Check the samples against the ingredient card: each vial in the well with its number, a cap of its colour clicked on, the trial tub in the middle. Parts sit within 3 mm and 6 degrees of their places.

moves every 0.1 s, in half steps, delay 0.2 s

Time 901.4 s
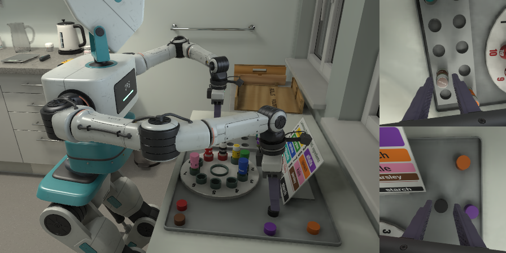C526 R559651425515599496469500405046e481580396 L526647541499600500486500401040e486574604

hold
L500500500500500500480
hold
hold
hold
hold
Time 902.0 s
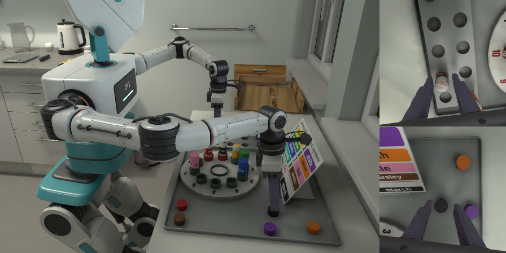C526 R559651425515599496469500405046e481580396 L526649540499600500486500401040e487574604

hold
L500498500500500500494
L500488500
L498474498
L493460485
L487448467
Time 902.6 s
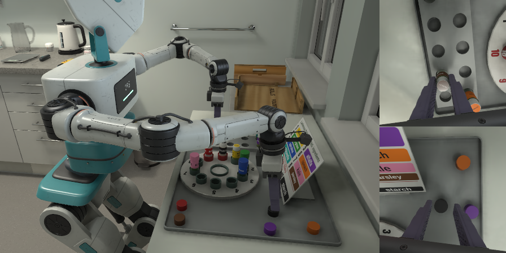C526 R559651425515599496469500405046e481580396 L526648540499600500486500401026e487574604

L478446443
L469448426
L466452420500500500500e527462449
L466456418e526460444
L466458418
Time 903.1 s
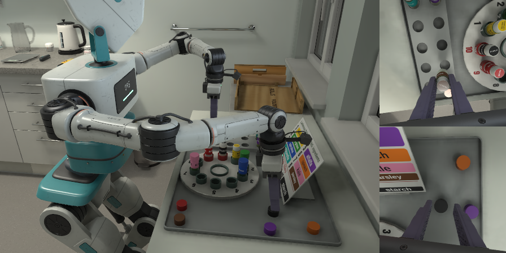C526 R559651425515599496469500405046e481580396 L520634527500600500486500401026e491568597

L466460416
L465468414
L465478414
L466498416e517482427
L470520425e515492433
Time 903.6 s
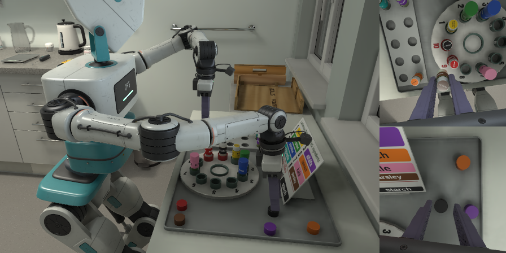C526 R559651425515599496469500405046e481580396 L510624503500600500486500401026e498559579

L477544445
L485558466
L494552483
L497538494
L498520498
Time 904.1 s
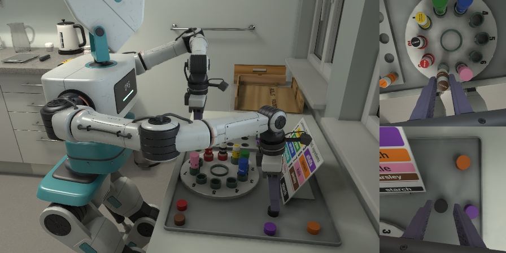C526 R559651425515599496469500405046e481580396 L504633488499600500486500401026e503559563

hold
L500500500
hold
L500502502
L502514502
L502526502
L500528502
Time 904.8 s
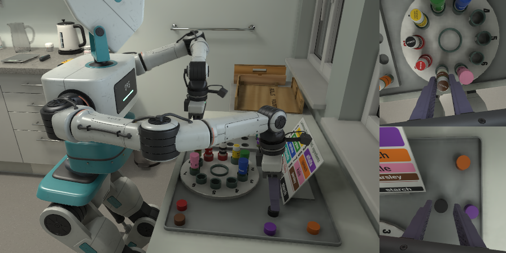C526 R559651425515599496469500405046e481580396 L504637487500600500486500401026e504562562

L500524500
L500522500
L500522500
L500518500
L500510500500500500510
